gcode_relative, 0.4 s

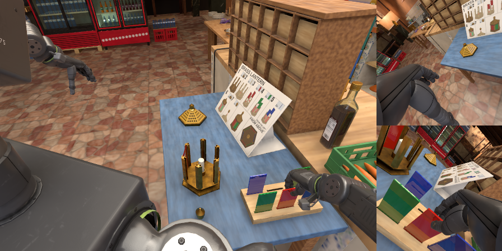R 469 -381 119, 14 8 -99, 85 50 16, 3, tips 13 32 105, 20 47 106, 5 47 105, -8 34 55, -18 33 50. L 477 337 387, 0 0 -100, -100 0 0, 81, tips 13 10 103, 18 -89 104, 3 -90 105, -11 -90 102, -24 -88 86. Base. Camera 0 -252 683, 73 32 -60, 36 -93 -6

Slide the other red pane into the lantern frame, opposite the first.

T1 G91 G1 X0.0 Y0.0 Z11.2 A0.0 B0.0 C0.0 S0.0
T1 M100 (thumb) 0.9 6.4 -3.0
T1 M100 (index) -0.9 -3.5 -1.5
T1 M100 (middle) 0.1 -2.6 -1.5
T1 M100 (ring) -0.1 0.0 -1.8
T1 M100 (little) -0.2 0.0 -1.9
